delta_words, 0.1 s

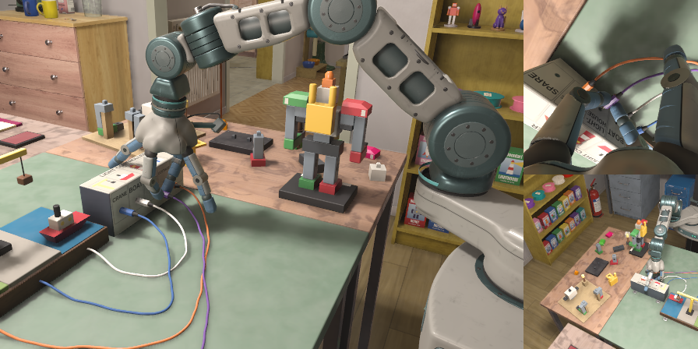R -178 402 807, -13 99 6, -41 0 -91, 6, tips 0 -13 157, 106 0 151, 0 12 157, -118 0 143. Base. Camera 460, 1 41 91, 100 -3 0

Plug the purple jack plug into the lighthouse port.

R left 4 down 5 away 1 tipnear 1 cw 3 tipright 1 close 6t500504498i499500500m500491496r505500504 B500500500
